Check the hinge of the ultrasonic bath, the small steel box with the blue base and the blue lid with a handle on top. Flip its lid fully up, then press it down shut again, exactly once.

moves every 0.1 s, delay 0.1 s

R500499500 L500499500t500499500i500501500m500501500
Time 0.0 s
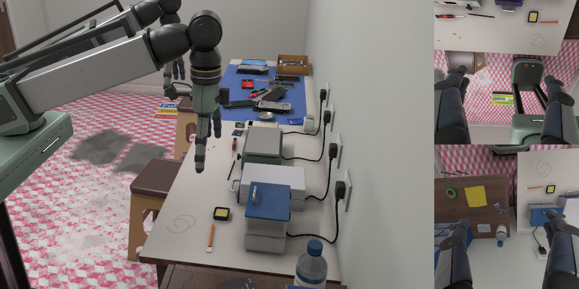C529 R495604434500600500517500599126t500425646i512574647m488574647e471551435 L466608546500600500483500401126t500575645i512426647m488426647e444557541

L501501497501503499500t500488500i500512500m500512500
L503504493502508497500i500512500m500512500
L506509487504513494500t500489500i500511500m500511500
L510513482505517492500t500493499i500511499m500511499
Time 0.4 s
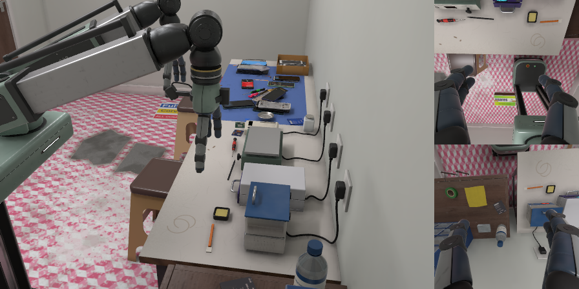C529 R495603435500600500517500599126t500425646i512574647m488574647e471551435 L468610544503600502476503403108t500563646i512438647m488438647e443559538

L513517477506519492500t500494500i500510500m500510500
L515520473506520491500t500494500i500504500m500504500
L516522472506520491500t500494500i500503500m500503500
L516522471506520491500t500496501i500508500m500508500
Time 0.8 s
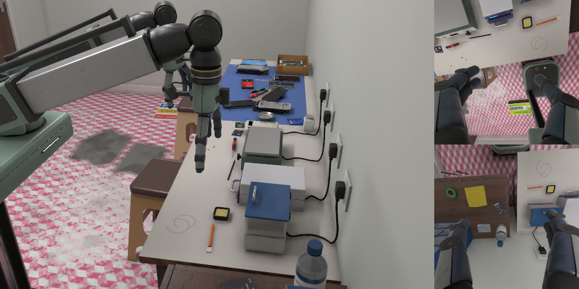C529 R495603435500600500517500599126t500425646i512574647m488574647e471551435 L472615537513599507457512411094t500557646i512446647m488446647e441563531

L517522471506520491500t500499500i500502500m500502500
L517522471506520491500i500502500m500502500
L516522472505520491500t500499499i500497500m500497500
L516523471505520491500i500498500m500498500
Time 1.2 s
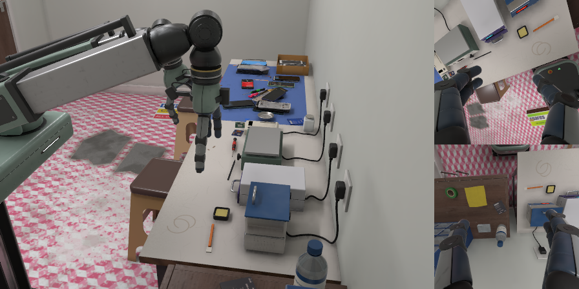C529 R495603434500600500517500599126t500425646i512574647m488574647e471551435 L479624527525596510438524425088t500555646i512450647m488450647e439571522

L516522472505520491500
L516522471506520491500
L516522472506520491500
L517523472506520491500
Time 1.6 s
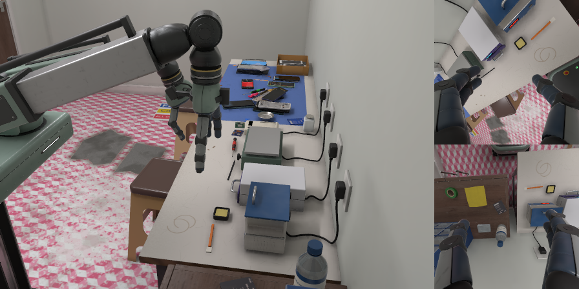C529 R495603434500600500517500599126t500425646i512574647m488574647e471551435 L485632517538592508425535444088t500553645i512448647m488448647e438580514

L517523472505520491500
L516523472505520491500
L516522472505520491500
L516522472506520491500
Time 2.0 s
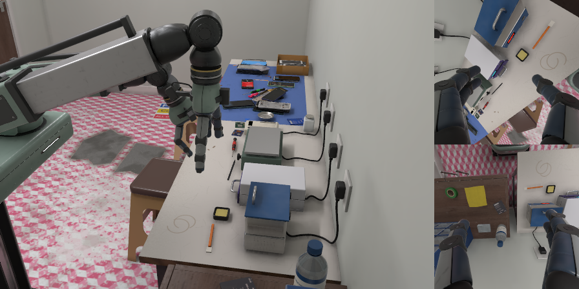C529 R495603434500600500517500599126t500425646i512574647m488574647e471551435 L492641505550587503418548469088t500553645i512448647m488448647e437591507

L517522472506520491500
L517522472506520491500
L516521474505520491500
L514519477505520491500
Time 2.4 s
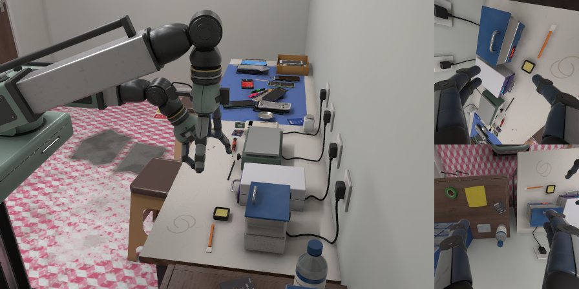C529 R495603434500600500517500599126t500425646i512574647m488574647e471551435 L498649495559581496419559493088t500553645i512448647m488448647e438600503

L511516481505519492500
L508512486505516493500
L505507491503511495500
hold
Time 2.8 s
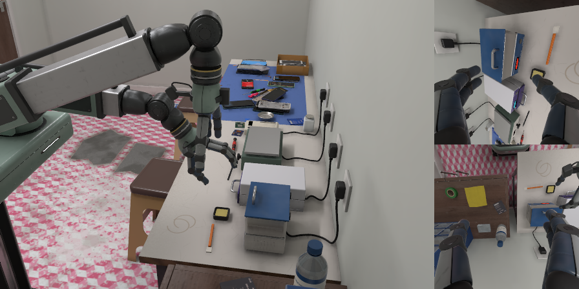C529 R495603434500600500517500599126t500425646i512574647m488574647e471551435 L502654490564576489425565512088t500553645i512448647m488448647e438605502

hold
L500499500
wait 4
L500498500
hold
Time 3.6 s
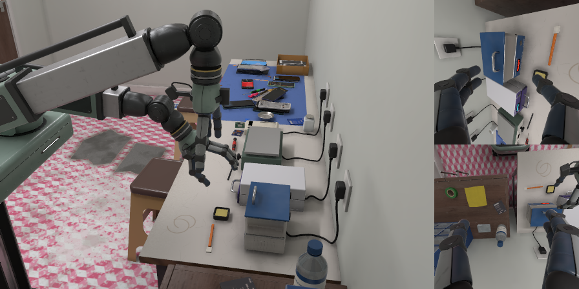C529 R495603434500600500517500599126t500425646i512574647m488574647e471551435 L502654489565575487426566514088t500553645i512448647m488448647e438606502

hold
hold
L506516500500500497500
L512533501499500494500
L518548501498500491500
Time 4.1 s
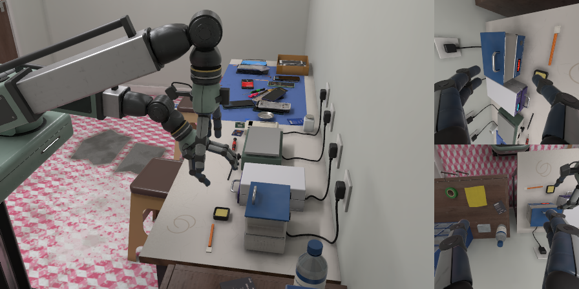C529 R495603434500600500517500599126t500425646i512574647m488574647e471551435 L503657489566574487427567514088t500553645i512448647m488448647e439611502

L520551501498500489500
L520547500498499487500
L518539499498499487500
L516527498498500489500
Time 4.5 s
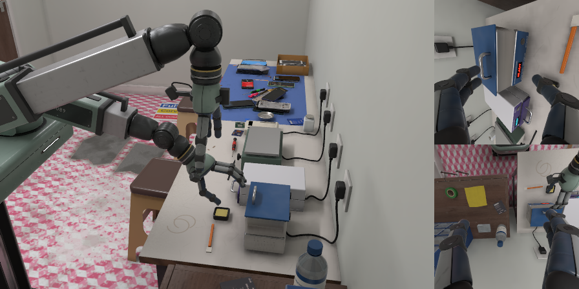C529 R495603434500600500517500599126t500425646i512574647m488574647e471551435 L510672489574566486435575512088t500553645i512448647m488448647e441625502

L513517497498500491500
L511509498499500494500
L508503498499500496500
L505497499
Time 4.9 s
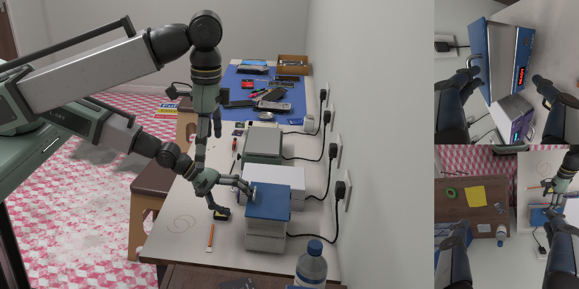C529 R495603434500600500517500599126t500425646i512574647m488574647e471551435 L516680489582556485445583510088t500553645i512448647m488448647e443637502

L503491499500500500500t500498500
L503483499500500503500t500494500i500503500m500503500
L505476499501500505500t500488500i500508500m500508500
L509469498501500506500t500480499i500515500m500515500
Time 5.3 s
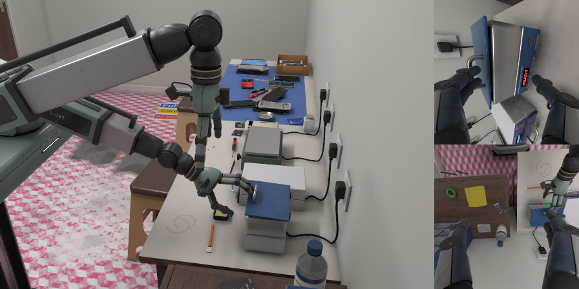C529 R495603434500600500517500599126t500425646i512574647m488574647e471551435 L517678488581556485445583510085t500551645i512449647m488449647e444635502

L513465498502500507500t500478498i500516499m500517499
L519463497501500506500t500480496i500516498m500516498
L524464496501500505500t500510501i500494500m500494500
L530467494i500487501m500487501
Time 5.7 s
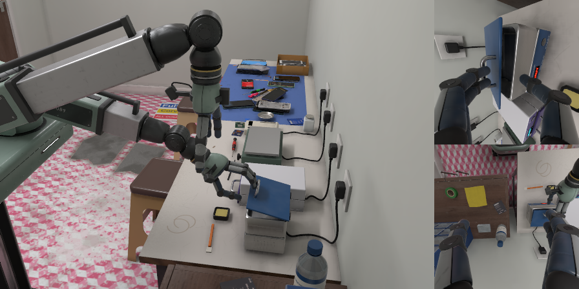C529 R495603434500600500517500599126t500425646i512574647m488574647e471551435 L521667488577562486439578511044t500528643i512467646m488467646e450623501

L535471493t500510502i500490501m500490501
L538476492t500505500i500492500m500495500
L540480493t500499500i500498500m500500499
L539485493t500496500i500503500m500504500
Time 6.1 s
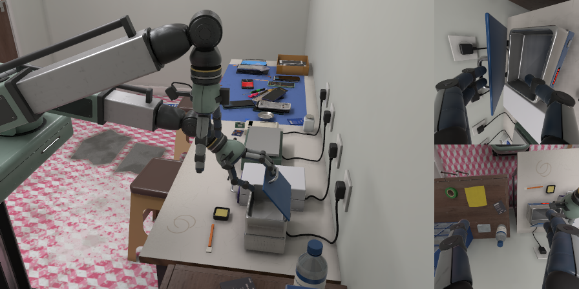C529 R495604434500600500517500599126t500425646i512574647m488574647e471551435 L534655485575564486437576512066t500541645i512457647m488457647e466612498

L538489493t500490499i500509500m500508500
L536494493t500481497i500516499m500515499
L533497494t500483496i500515498m500514498
L528501495t500505501i500501500m500501500
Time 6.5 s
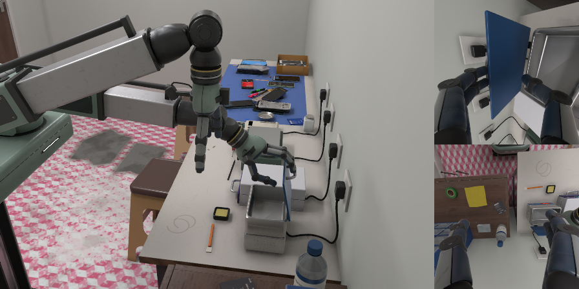C529 R495603434500600500517500599126t500425646i512574647m488574647e471551435 L548652483575564486437577512044t500528644i512466646m488466646e479610496

L523503496m500497501
L517504497i500495501
L512502497
L507502498i500499500
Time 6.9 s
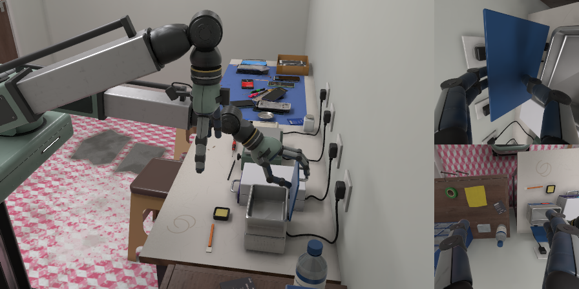C529 R495604434500600500517500599126t500425646i512574647m488574647e471551435 L556653481575564486437577512053t500535645i512465646m488465647e486611494

L505501499
hold
L501500500
hold
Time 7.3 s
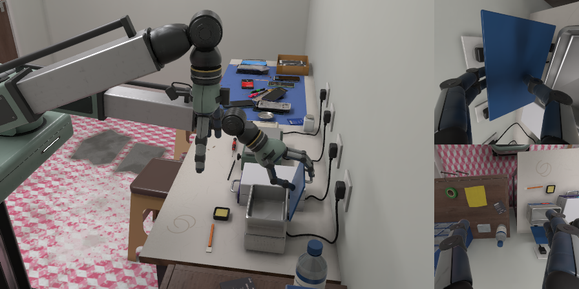C529 R495604434500600500517500599126t500425646i512574647m488574647e471551435 L558654481575564486437577512054t500536645i512465646m488465647e487612494

hold
hold
L494497501t500502500i500498500m500498500
L487496502t500504500i500496500m500496500
L479495504t500504500m500496500
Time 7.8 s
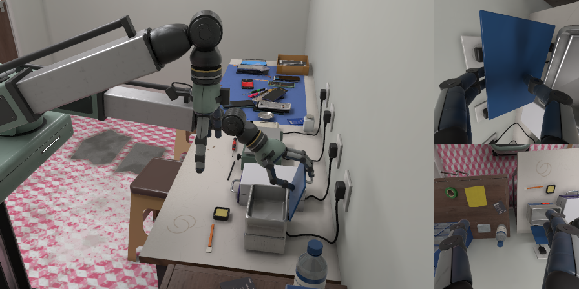C529 R495604434500600500517500599126t500425646i512574647m488574647e471551435 L556653481575564486437577512057t500538645i512463646m488464647e485612494

L472495505t500505500i500495500m500495500
L466497506
L461500507t500505500i500496500m500495500
L457506508t500503500i500497500m500497500
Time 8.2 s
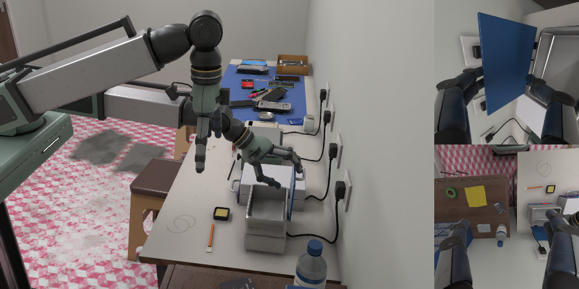C529 R495604434500600500517500599126t500425646i512574647m488574647e471551435 L547652483575564486437577512065t500542645i512459646m488459647e478611496

L455511508t500504500i500496500m500496500
L455517508t500503500m500497500
L458522508t500504500i500495500m500495500
L463528507500500499500
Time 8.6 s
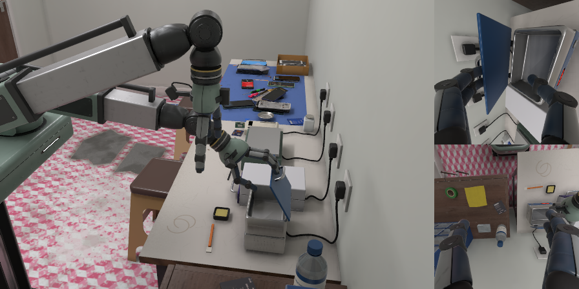C529 R495603434500600500517500599126t500425646i512574647m488574647e471551435 L531657486575564486437577512074t500546645i512455647m488455647e462614499

L468530506500500498500t500505500i500495500m500495500
L474532505499500497500m500497500
L480532503499500495500t500505500i500496500m500496500
L486530502499500495500t500503500
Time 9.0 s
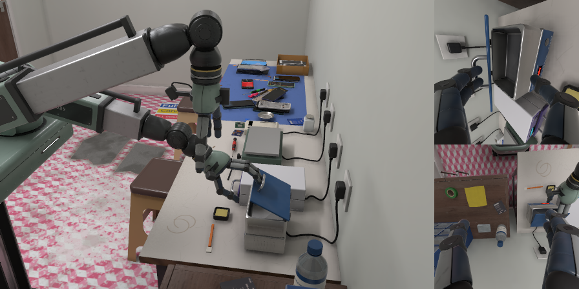C529 R495603434500600500517500599126t500425646i512574647m488574647e471551435 L519669488578561485440579511084t500551646i512450647m488450647e448626501

L490525501499500495500i500497500
L494519501499500496500
L497513501
L499508501500500498500
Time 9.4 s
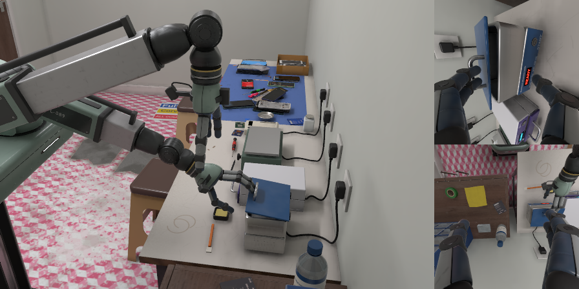C529 R495603434500600500517500599126t500425646i512574647m488574647e471551435 L517677488581557485444582510087t500553646i512449647m488449647e445633502

L499505500
L499503500i500498500
L499502500
L500502500
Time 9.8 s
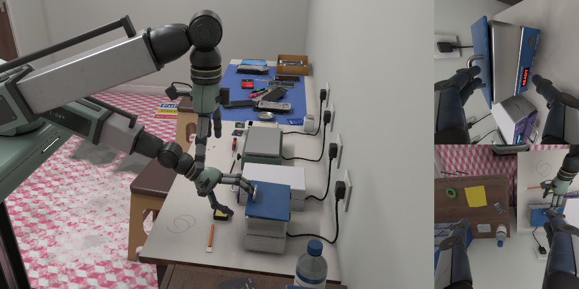C529 R495603434500600500517500599126t500425646i512574647m488574647e471551435 L517679488582556485445583510087t500553646i512448647m488449647e444635502

L500502500500500499500
hold
L500501500
L500501500
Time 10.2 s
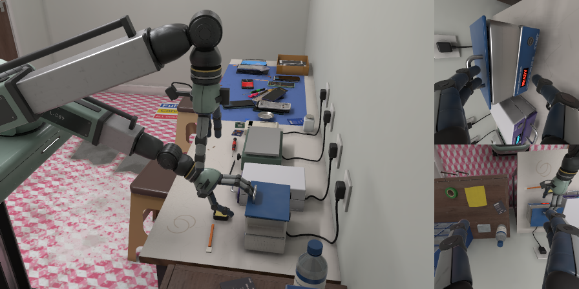C529 R495603434500600500517500599126t500425646i512574647m488574647e471551435 L517680488582555485446584510088t500553646i512448647m488449647e444637502

L500501500
L499501500
L499501500
L499501500
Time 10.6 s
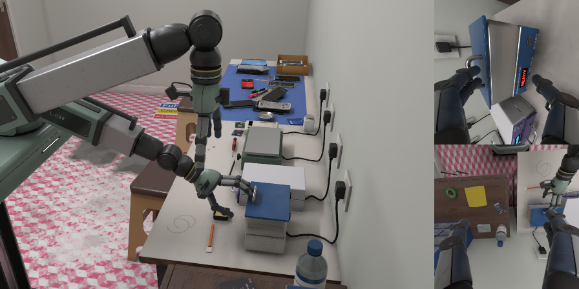C529 R495603434500600500517500599126t500425646i512574647m488574647e471551435 L517680488582555485446584510088t500553646i512447647m488449647e444637502

L499501500
L499502500i500501500
L499503500
L499504500
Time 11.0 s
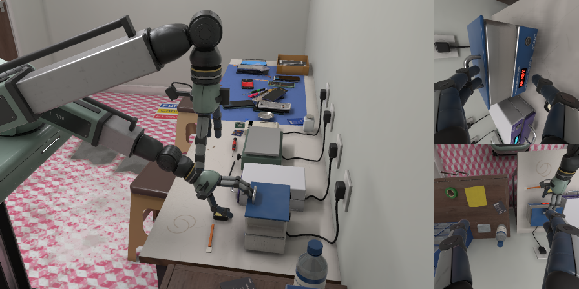C529 R495603434500600500517500599126t500425646i512574647m488574647e471551435 L516681488582555485446584510088t500553646i512447647m488449647e443638502

L499503500
hold
hold
hold
L498495500
